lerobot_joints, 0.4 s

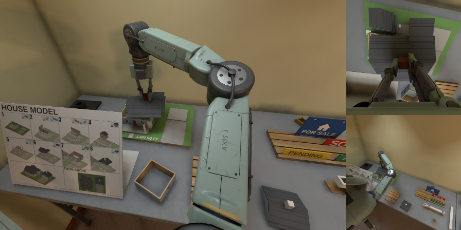R joints -2 111 -90 71 -69 97 50, 686 380 939, -1 0 -100, 42 -91 0, 21. Torso joints 581. Base. Camera 232 36 1317, 67 31 -67, 42 -91 0
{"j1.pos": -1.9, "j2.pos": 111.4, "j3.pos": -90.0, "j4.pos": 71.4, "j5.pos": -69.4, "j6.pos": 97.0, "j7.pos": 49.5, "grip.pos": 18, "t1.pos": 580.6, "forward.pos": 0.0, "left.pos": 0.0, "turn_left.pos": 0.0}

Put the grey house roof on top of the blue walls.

{"j1.pos": -9.3, "j2.pos": 109.5, "j3.pos": -93.6, "j4.pos": 67.5, "j5.pos": -70.6, "j6.pos": 94.4, "j7.pos": 61.6, "grip.pos": 0, "t1.pos": 580.7, "forward.pos": 0.0, "left.pos": -0.1, "turn_left.pos": 0.0}
